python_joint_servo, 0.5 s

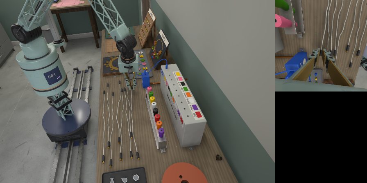R joints -15 48 102 12 34 -124, 761 232 50, -9 10 -99, -79 -62 1, 11. Torso joints 140. Camera 1434 -450 844, -51 55 -66, 77 63 -7
arm.servo_j([-0.256, 0.836, 1.782, 0.211, 0.594, -2.159])
arm.gripper.move(0.011)
torso.move(0.140)

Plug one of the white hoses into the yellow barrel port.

arm.servo_j([-0.150, 0.834, 1.650, 0.411, 0.892, -1.591])
arm.gripper.move(0.006)
